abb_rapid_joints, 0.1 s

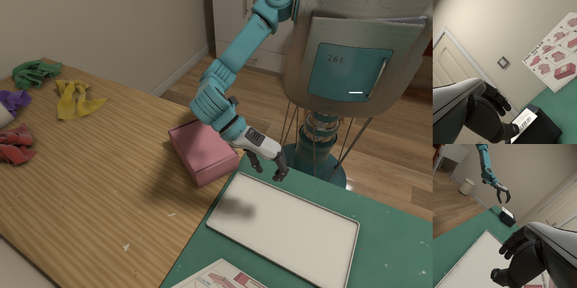R joints 58 29 -28 83 85 -86 -48, 552 -152 153, 3 20 -98, 17 96 21, 30, tips 15 25 124, 21 69 125, 4 70 126. L joints 39 79 -64 120 -42 -43 117, 535 353 120, 71 -3 -70, -70 3 -71, 26, tips 15 -26 125, 21 -67 125, 4 -67 125. Torso joints 272. Base. Camera 919 -118 664, -60 -27 -75, -35 94 -6
T_ROB_R: MoveAbsJ [58.3,29.0,-27.6,83.2,84.6,-86.2,-48.4], vmax, fine, tool0;
T_ROB_R: g_MoveTo 29.6;
T_ROB_R: Set_thumb [14.8,24.7,124.0];
T_ROB_R: Set_index [20.6,69.0,125.4];
T_ROB_R: Set_middle [4.1,69.5,125.8];
T_ROB_L: MoveAbsJ [38.7,79.4,-64.4,120.1,-42.0,-43.0,116.6], vmax, fine, tool0;
T_ROB_L: g_MoveTo 26.3;
T_ROB_L: Set_thumb [15.3,-25.8,124.8];
T_ROB_L: Set_index [20.9,-66.9,125.1];
T_ROB_L: Set_middle [4.5,-67.4,125.1];
Set_torso [272.0];
Set_base [0.0,0.0,0.0];

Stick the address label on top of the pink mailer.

T_ROB_R: g_MoveTo 29.9;
T_ROB_R: Set_thumb [14.7,24.4,124.0];
T_ROB_R: Set_index [20.6,69.2,125.5];
T_ROB_R: Set_middle [4.1,69.7,125.8];
T_ROB_L: MoveAbsJ [31.9,73.7,-65.2,113.8,-64.0,-51.4,130.2], vmax, fine, tool0;
T_ROB_L: g_MoveTo 26.0;
T_ROB_L: Set_thumb [15.5,-25.8,124.8];
T_ROB_L: Set_index [20.9,-67.0,125.1];
T_ROB_L: Set_middle [4.5,-67.6,125.2];
Set_base [0.0,-0.1,0.0];
